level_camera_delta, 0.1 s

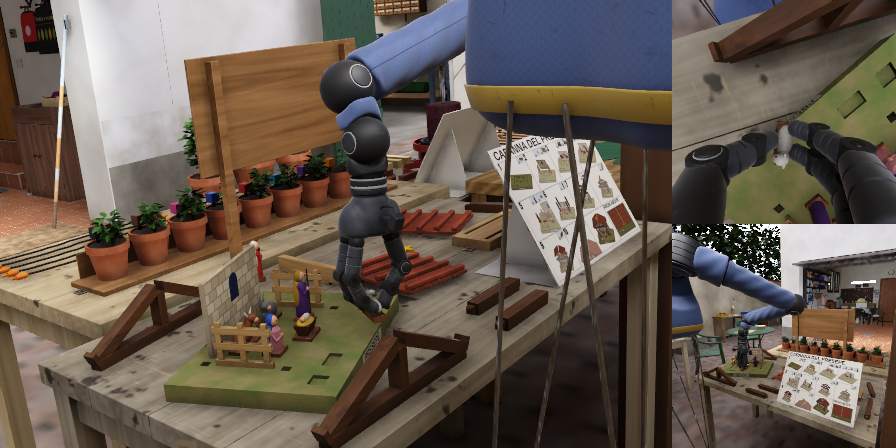R 24 462 1192, -2 100 -8, -88 -6 -47, 9, tips 0 -17 176, 15 14 178, -15 16 178. Base. Camera 554, -2 26 96, 100 9 0

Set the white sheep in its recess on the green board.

R471499466496530500491t500514494i500490496m500488496 B500500500
